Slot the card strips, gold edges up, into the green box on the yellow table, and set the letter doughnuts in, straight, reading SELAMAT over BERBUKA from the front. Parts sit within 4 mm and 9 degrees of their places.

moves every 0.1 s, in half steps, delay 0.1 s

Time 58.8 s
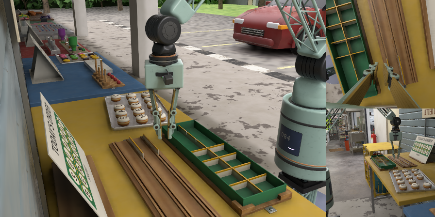C521 R500609489501600500400501493020e579448531

R468512509499464502500
R471514509502468501500
R476510506502474501500
R485506502500484503500
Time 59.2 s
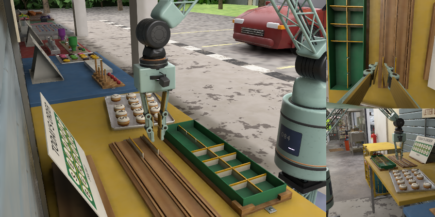C521 R493612491501600500406501466020e573452531

R493504502500492503500
R497504500
hold
hold
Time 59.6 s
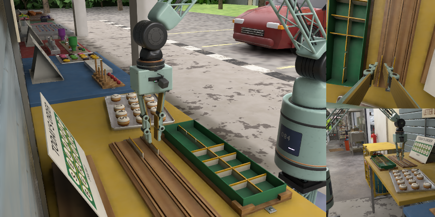C521 R491614491500600500409501458020e572454531

hold
R500510500
R500522500
R500528500497502500500
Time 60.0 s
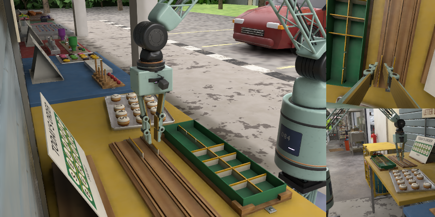C521 R491615491500600500409500458020e572454531

R500526500
R500518500
R500514500
hold
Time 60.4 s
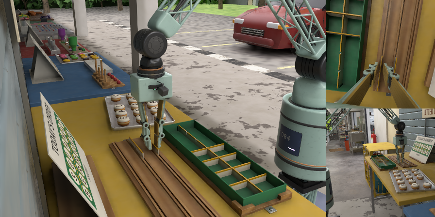C521 R491620491500600499409500459020e569456530

R500504500
hold
R498500499502500501480
hold
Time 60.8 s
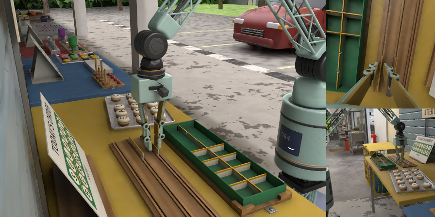C521 R491621491500600499409500459020e569456530

hold
hold
R500500500
hold
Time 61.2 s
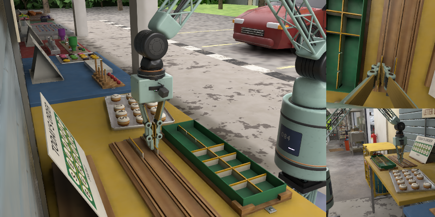C521 R491621491500600500409500459002e569456530

hold
hold
R500484500
R500468500
R502450501498502499500
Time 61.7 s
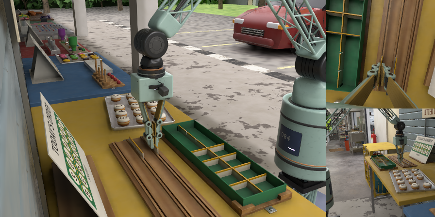C521 R491619491499600500409499459002e570456530

R504446501500506497500
R511454502500516497500
R519470503500524500500
R526486504498532499500
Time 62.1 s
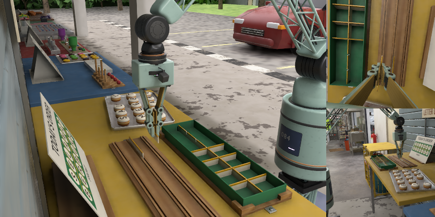C521 R492608491500600499405499467002e575451533

R529496504498536499500
R529498504500538497500
R530500505500538497500
R529500507498538499500
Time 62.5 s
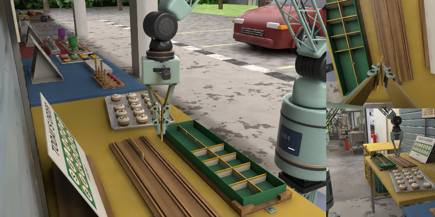C521 R498607492499600498400499495002e579447534

R529500507498536499500
R529498504498538499500
R529500504498538499500
R530500505498538499500
